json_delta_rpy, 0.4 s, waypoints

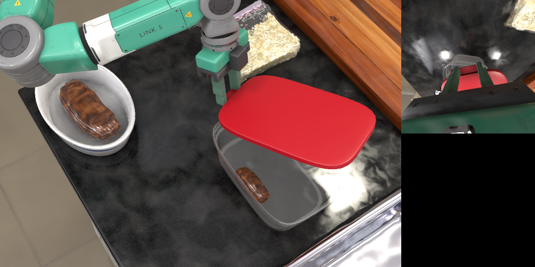R 469 128 1037, 28 0 -96, -36 93 -10, 39. Camera 963 -282 1911, -43 30 -85, 54 84 2

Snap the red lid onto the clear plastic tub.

{"arm": {"position": {"x": -1.2, "y": 1.6, "z": -11.2}, "rotation": {"roll": 5.0, "pitch": 3.2, "yaw": -20.0}, "grip": 0.26}}
